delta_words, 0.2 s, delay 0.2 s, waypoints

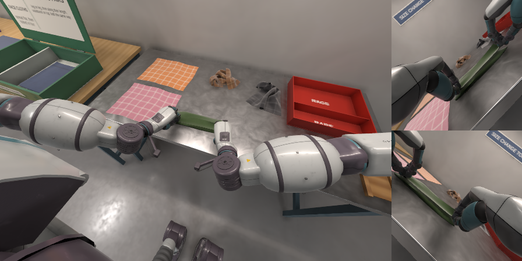R 115 544 334, 16 84 51, 3 -52 85, 0, tips 22 57 150, 30 68 154, 6 69 154. L -102 546 406, 19 85 49, -54 51 -67, 0, tips 21 -57 150, 29 -69 154, 5 -67 153. Base. Head 24 57. Camera 584, 0 84 54, 100 0 0

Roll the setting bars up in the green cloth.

R left 2 down 8 near 8 tipaway 4 tipright 2 open 1t504522490i499482492m501491496 L left 4 down 8 near 8 tipaway 4 tipright 1 open 1t504479490i500519492m501507497 E500500
